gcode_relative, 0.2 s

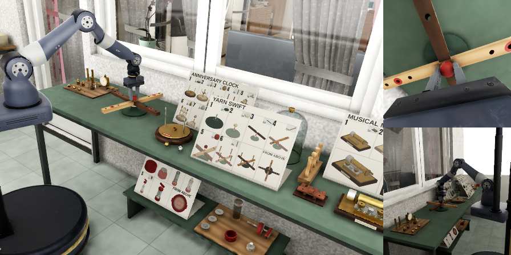R 639 -6 823, 0 0 -100, -100 -10 0, 32. Base. Camera -241 -1583 1529, 58 69 -44, 78 -62 6

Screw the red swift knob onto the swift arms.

G91 G1 X0.2 Y0.1 Z-0.3 A-0.5 B-0.1 C-25.4 S22.3
